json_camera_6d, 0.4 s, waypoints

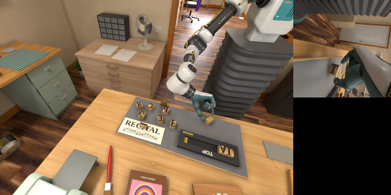R 292 83 653, 38 92 -3, 86 -34 37, 29, tips 15 16 124, 15 77 125, 7 43 73, -10 40 66, -21 39 59. Base. Camera 559, 2 -71 -70
{"arm": {"position": [0.292, 0.083, 0.653], "rotation": [-0.336, 0.167, 0.927, 0.861, -0.344, 0.374], "gripper": 0.029, "thumb": [0.015, 0.016, 0.124], "index": [0.015, 0.077, 0.125], "middle": [0.007, 0.043, 0.073], "ring": [-0.010, 0.040, 0.066], "little": [-0.021, 0.039, 0.059]}, "base": [0.000, 0.000, 0.000]}

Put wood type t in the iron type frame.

{"arm": {"position": [0.293, 0.099, 0.666], "rotation": [-0.345, 0.167, 0.923, 0.855, -0.351, 0.383], "gripper": 0.026, "thumb": [0.015, 0.018, 0.124], "index": [0.015, 0.075, 0.125], "middle": [0.007, 0.044, 0.073], "ring": [-0.010, 0.040, 0.065], "little": [-0.021, 0.039, 0.060]}, "base": [0.000, 0.001, 0.000]}
